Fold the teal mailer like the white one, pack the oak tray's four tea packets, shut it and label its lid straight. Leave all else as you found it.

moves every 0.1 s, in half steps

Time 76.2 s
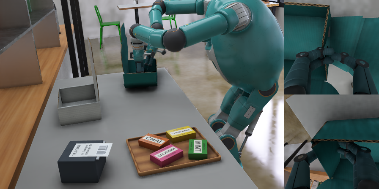C521 R497629701470593522491521403025t500481643i512525646m488522646e521552758 L488623639499600502498502400000t500507628i512498629m488499627e527567574

R495504507496498499500t500508499i500490498m500490498
R495504507496498499500t500508498i500489497m500489497
R495504507496500499500t500508498i500487497m500487497
R495504505496500499500t500508498i500486497m500486496
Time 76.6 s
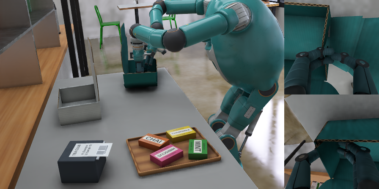C521 R497629701470594519492518402022t500483643i512524646m488521646e522552761 L488623639499600502498502400000t500507628i512498629m488499627e527567574

Rt500509497i500486496m500485495
R495504505496500499500t500510497i500485495m500484495
R495504505496500501500t500511497i500484495
Rm500483494
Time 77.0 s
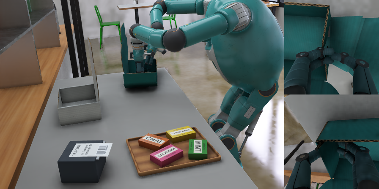C521 R497629701470594517493515401020t500485643i512523647m488520646e522553763 L488623639499600502498502400000t500507628i512498629m488499627e527567574

R495504505498500500500t500512496i500483494m500481493
R495504505496498499500t500513496i500482494m500480493
R495504505490496501500t500513495i500481493m500480492
R495504505484496500500t500514495i500480493m500479492
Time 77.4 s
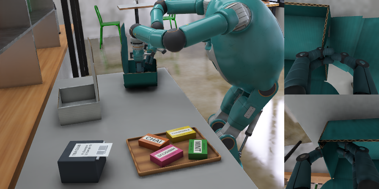C521 R497629702469595511495510401018t500486643i512522647m488520647e524553765 L488623639499600502497502400000t500507628i512498629m488499627e527567574

R495502505480494499500
R495502505482494501500
R495502503488496500500t500512496m500478491
hold
